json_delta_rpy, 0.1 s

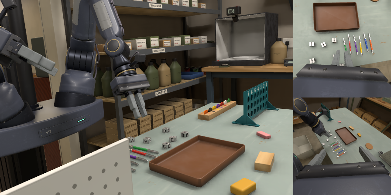R 361 -173 269, 60 57 -57, 76 -62 18, 110. L 442 61 103, 45 -19 -87, -33 -94 3, 14. Camera 901 -569 306, -55 81 -20, 83 55 -7

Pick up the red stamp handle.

{"right": {"position": {"x": 0.1, "y": -0.8, "z": -0.2}}, "left": {"position": {"x": 0.9, "y": -13.2, "z": -9.5}, "rotation": {"roll": 0.7, "pitch": 0.5, "yaw": 2.7}}}
